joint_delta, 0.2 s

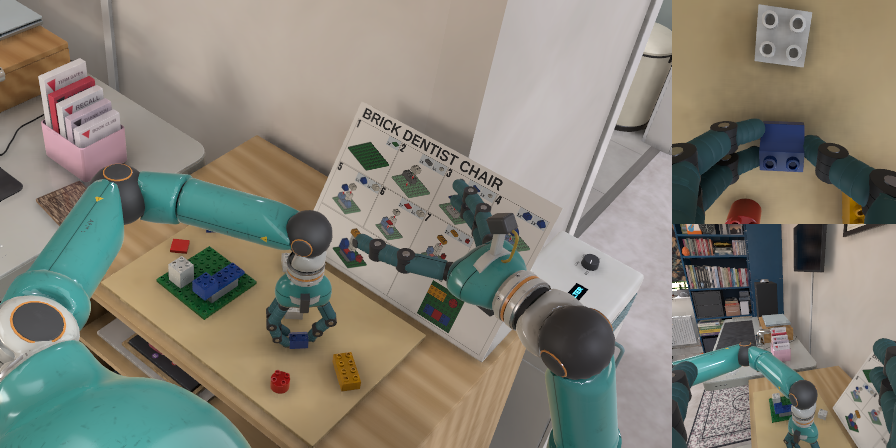R joints 94 49 24 125 100 -86 108, 389 -118 502, 31 95 -7, 95 -31 2, 126, tips 0 -75 146, 12 74 147, -12 74 147. L joints 107 54 -70 103 -93 90 21, 508 95 35, 1 0 -100, 62 -79 0, 25, tips 0 20 144, 12 -22 146, -12 -22 146. Torso joints 329. Base. Camera -302 -397 1140, 65 36 -67, 55 -83 9

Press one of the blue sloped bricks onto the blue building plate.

R501500499500499500500500t500500500 L509535516504524515419485t500474488i500523492m500521492 B500500500
